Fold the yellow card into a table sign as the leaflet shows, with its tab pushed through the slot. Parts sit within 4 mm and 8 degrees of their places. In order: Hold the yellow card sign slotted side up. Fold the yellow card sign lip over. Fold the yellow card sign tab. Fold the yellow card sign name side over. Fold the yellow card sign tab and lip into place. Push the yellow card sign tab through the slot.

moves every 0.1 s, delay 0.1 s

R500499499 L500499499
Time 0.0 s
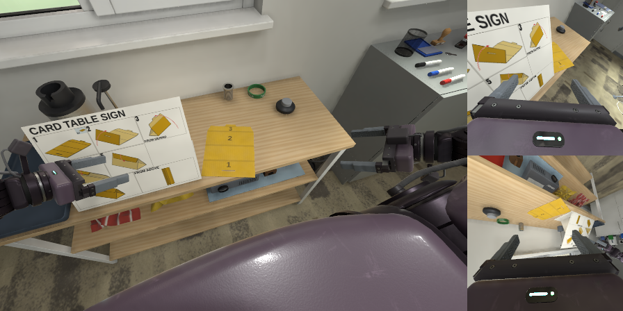C556 R577604326431560541449499414110e599493276 L425608313558553562579479443110e381578195

B499495494
B498484480
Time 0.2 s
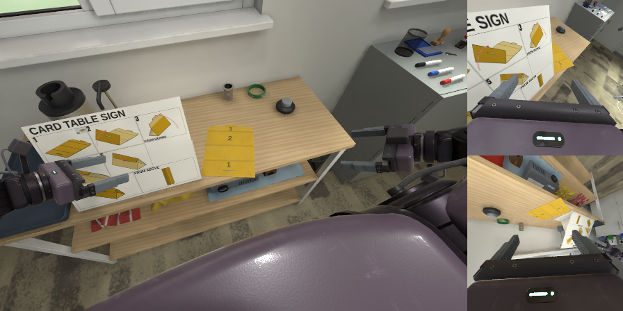C556 R577604326431560541449499414110e600493276 L425608313558553562579479443110e382578195

B495470462
B493458448
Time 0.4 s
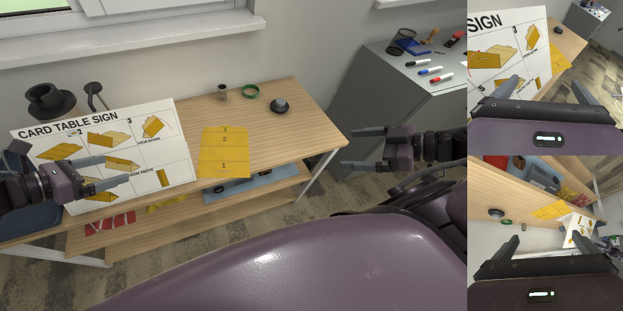C556 R578603326431560541448499414110e602493277 L426608313559552562579479443110e384578196

B491452441
B491453442
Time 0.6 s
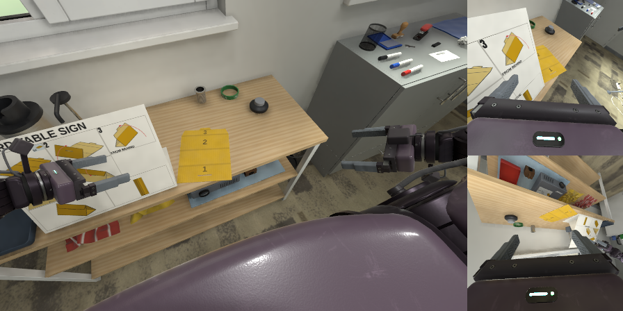C556 R578604326431560541448499414110e596494278 L426608313558553562579479443110e381578191

B493460450
B495472465
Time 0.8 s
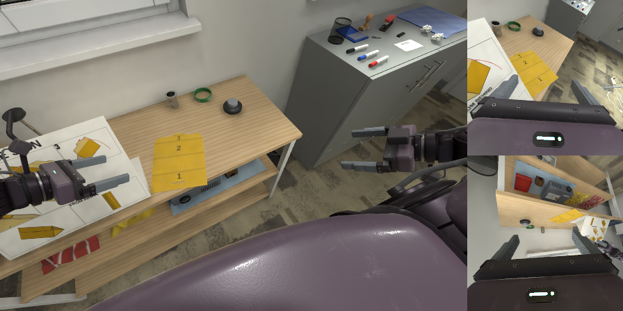C556 R576605326430559541449498414110e596493275 L425607312558553562580480443110e379577194

B498487483
B502497488
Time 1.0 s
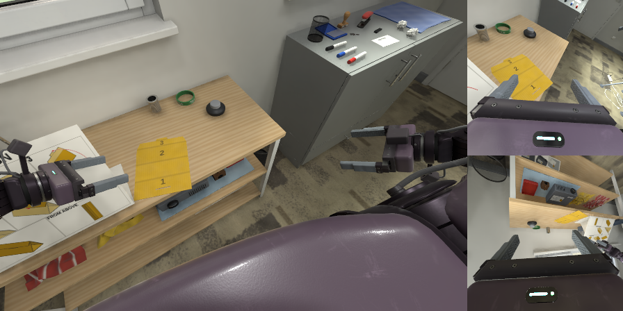C556 R576605326430559541449499414110e595493276 L424607312558553562580480443110e378577193

B507500477
L500500500 B511498460
